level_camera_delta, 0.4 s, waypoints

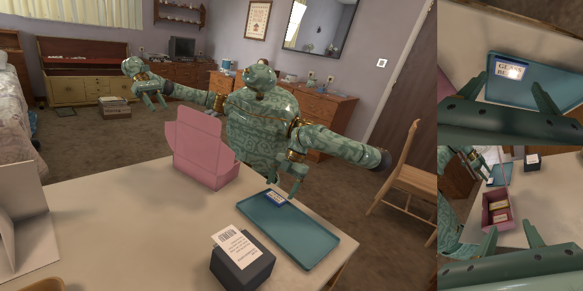R -205 310 903, 63 61 -48, -61 0 -79, 50. L 291 489 683, -22 96 -18, 63 0 -77, 89. Base. Camera 550, 6 45 89, 99 -13 0

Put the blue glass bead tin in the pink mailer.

R500500500 L501537496500500500500 B500500500
